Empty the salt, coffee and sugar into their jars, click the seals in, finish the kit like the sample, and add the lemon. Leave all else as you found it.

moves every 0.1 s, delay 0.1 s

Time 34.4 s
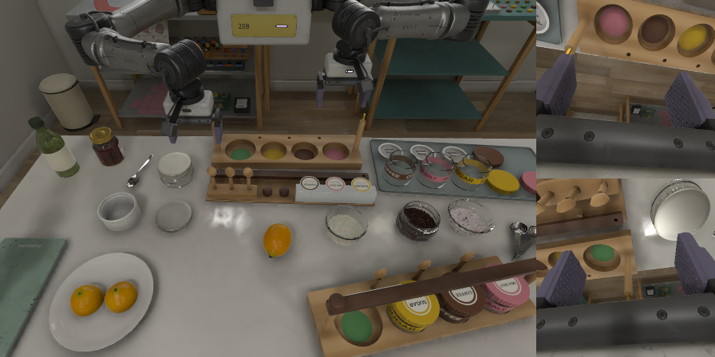C547 R455616389500600500400500501094e391580439 L540607411500600500400500501094e612571449

hold
B500504500
B500515500
B500530501
B500543501
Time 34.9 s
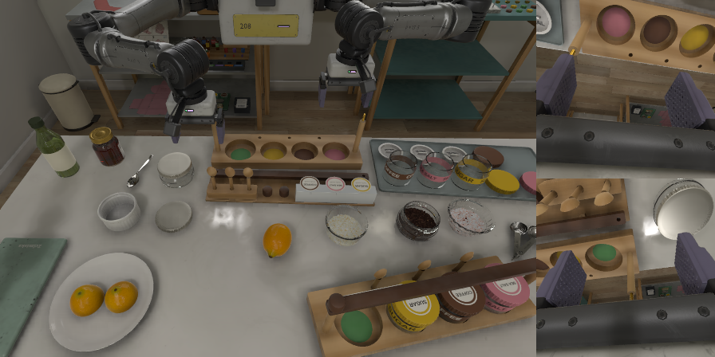C547 R458616389500600500400500501094e393580439 L543607411500600500400500501094e614571449

B500553501
B500558501
B500560501
B500556501
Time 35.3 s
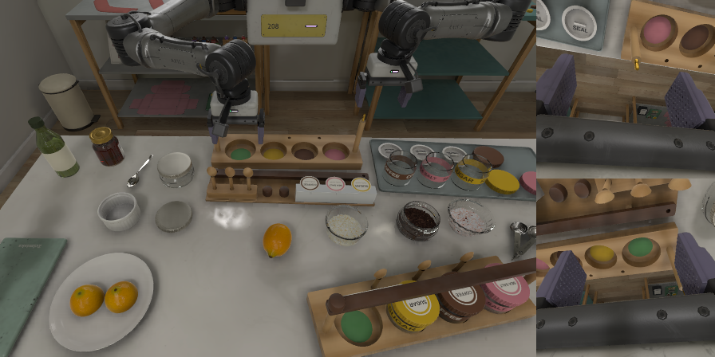C547 R482616388500600500400500501094e415580438 L568607411500600500400500501094e636571449

B501549501
B501538501
B500526501
B499511500
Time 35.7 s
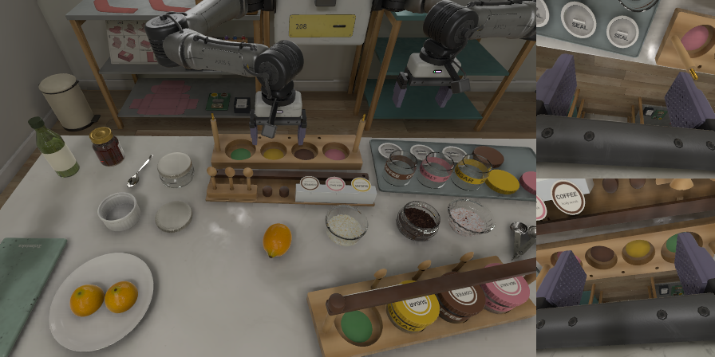C547 R503616388500600500400500500094e437580437 L589607411500600500400500501094e658571449

hold
hold
hold
hold
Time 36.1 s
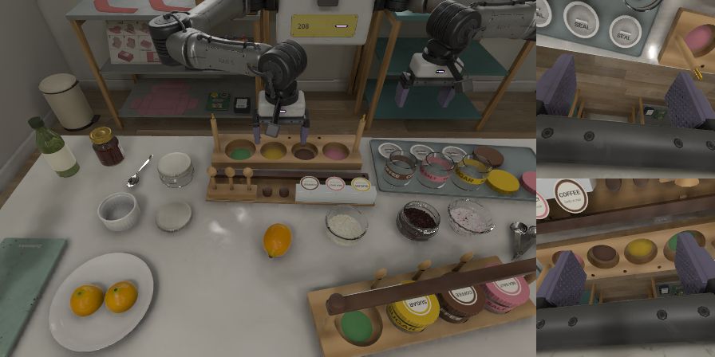C547 R503616388500600500400500501094e440579438 L589607411500600500400500501094e661571450

hold
hold
hold
hold
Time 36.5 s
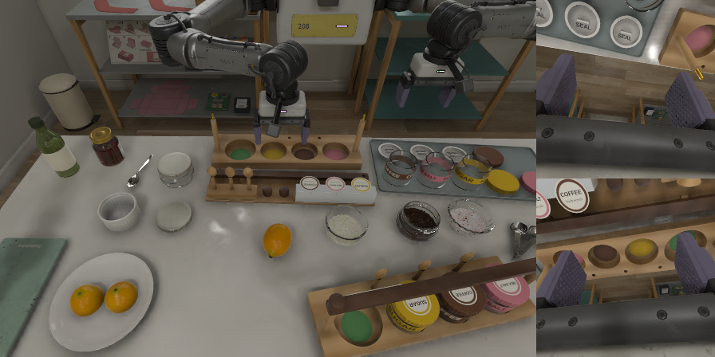C547 R504616388500600500400500500094e440580438 L589607411500600500400500501094e661571450

hold
R493500502 L504503495503493500460
R484499505 L509506488506485500460
R472498508 L514511479510474500460
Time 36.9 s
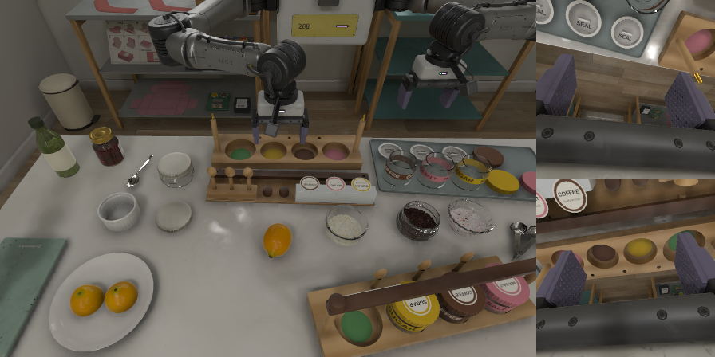C547 R502616389500600500400500501094e439580438 L591608410500600503400500493094e661571449

R461497511 L518515473513464500500
R452497514 L521517469515459501460
R448497515 L522517467516458502460
R446497516e463496532 L522517465515457504464e494510495
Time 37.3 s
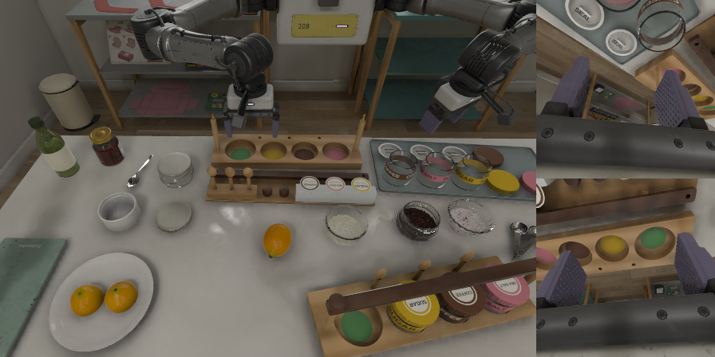C547 R484615394500600500400500500094e426580446 L599614398492597522418506444064e659575448

R447497516 L521517464514457507500e495510497
R451497514 L520516464512457510500
R457497512 L521517463511457511500
R468498509 L521516462510457512500
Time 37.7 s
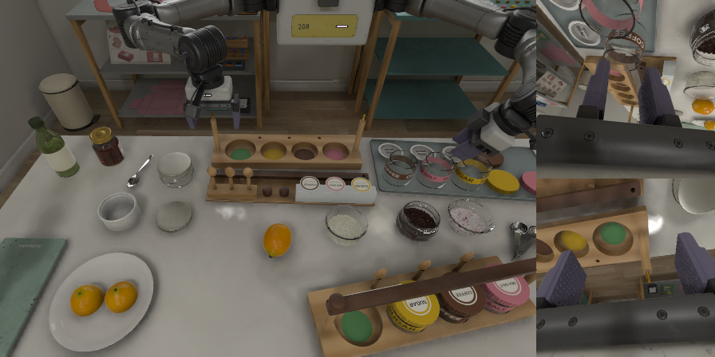C547 R462613400500600500400500500094e411579460 L608621382464589528467515407032e656580445

R480499506 L520516460508457514500
R490499503 L521516459504457515500
L521516458501457516500e503517504
L522515459500458516500e504516505
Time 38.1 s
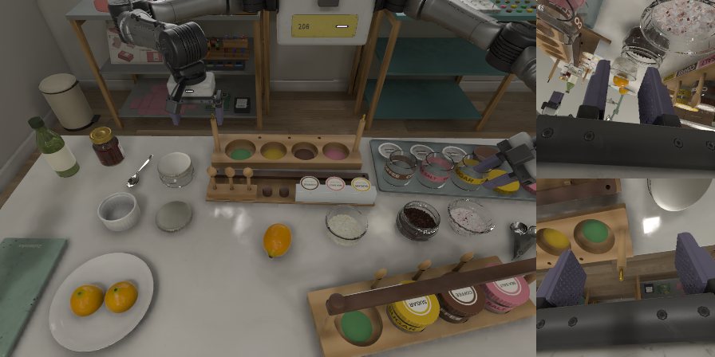C547 R454613402500600500400500500094e406579467 L617628365435576503524525406032e654588445

L522514461499460515500
L517511470499469511500
L512507480499479507500
L505502489498489504500
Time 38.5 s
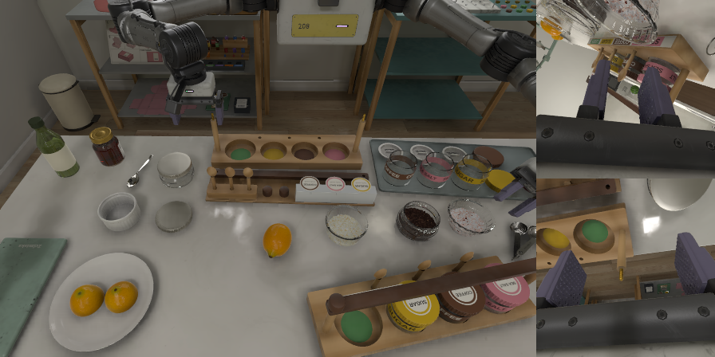C547 R454613402500600500400500500094e406579467 L625634351429562467562534429032e655595447

L502500496
hold
hold
hold
hold
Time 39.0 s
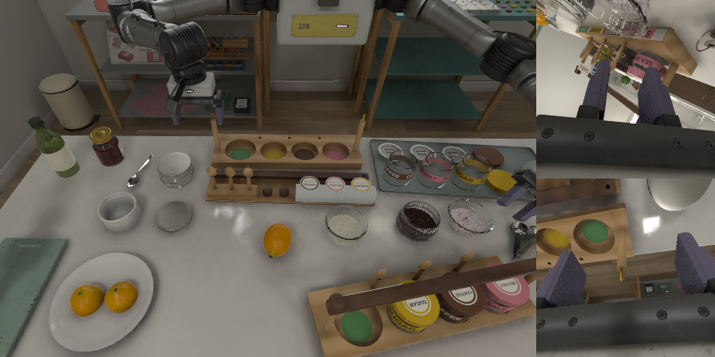C547 R454613402500600500400500500094e406579467 L626634349430560462566534433032e656597448

L499500500
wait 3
L496504496
L492509492
L488516490
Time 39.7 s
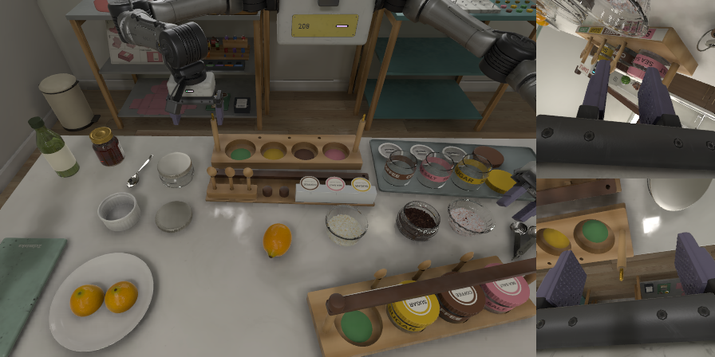C547 R455613402500600500400500500094e406579467 L626635348430560462566534433032e655597447

L487522491500500499500
L490524496
L494521500
L498515502
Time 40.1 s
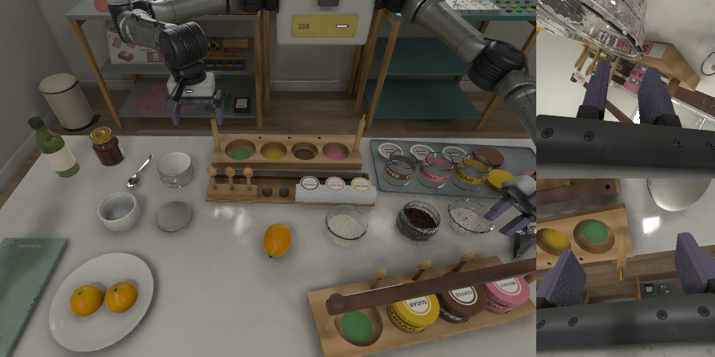C547 R454613402500600500400500500094e406579467 L620643345430561462566534433032e647601443

L498509502
hold
hold
hold
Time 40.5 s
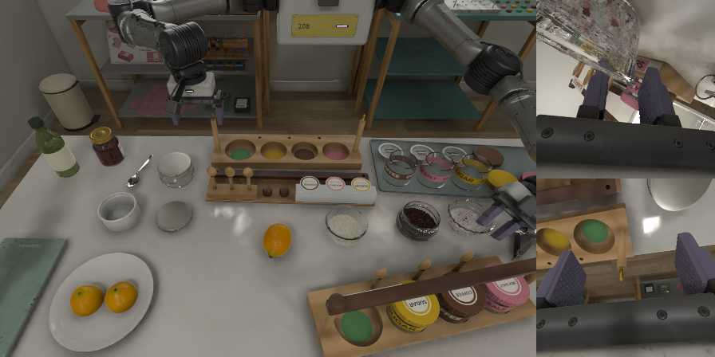C547 R454613402500600500400500500094e406579467 L620648346430561462566534433032e646603443

L500500500501500500468
hold
hold
hold
hold
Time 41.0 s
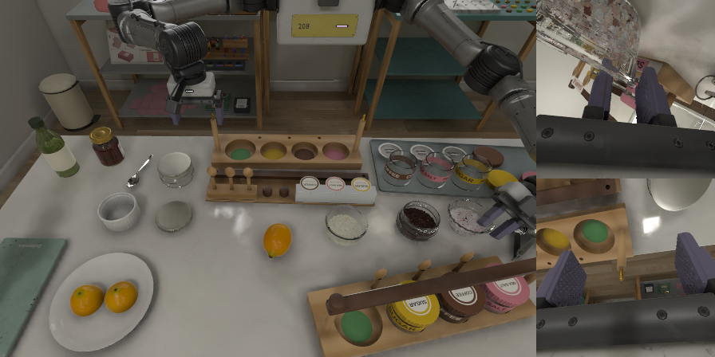C547 R454613402500600500400500500094e406579467 L619648346430561463566534433022e646603443

hold
hold
hold
hold
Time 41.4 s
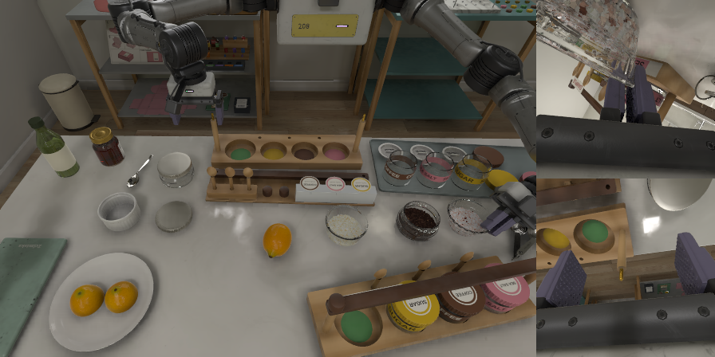C547 R454613402500600500400500500094e406579467 L620647346430561463566534433006e646603443

hold
L500497500499500500500
L499494501499501500500
L498490504497502499500
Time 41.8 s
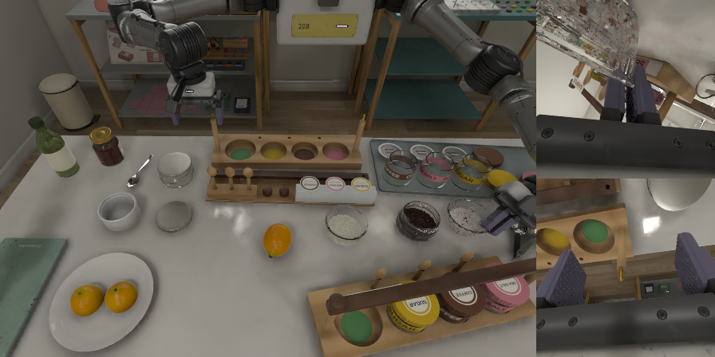C547 R454613402500600500400500500094e406579467 L619647346430561462566533433006e646603443

L498486506495504499500
L497482509492506498500e520493511
L494479512490508497500e523490514
L493478516487509496500
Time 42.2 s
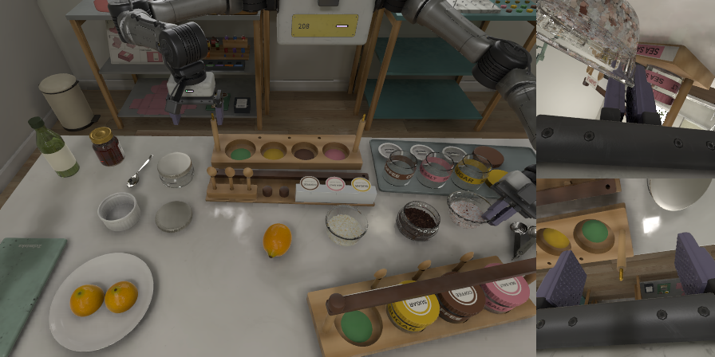C547 R454613402500600500400500500094e406579467 L618641349430559461562525425006e652601447

L492478518486510496500
L492479519485511496500
L491479519485511496500
L491479519485511496500
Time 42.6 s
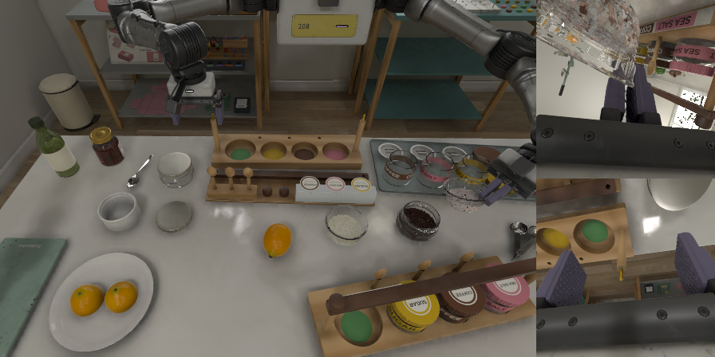C547 R454613402500600500400500500094e406579467 L614631357428556460550503414006e663598454

L491479518485511496500
L491480518485511496500
L491481518485511497500
L492484519485510498500
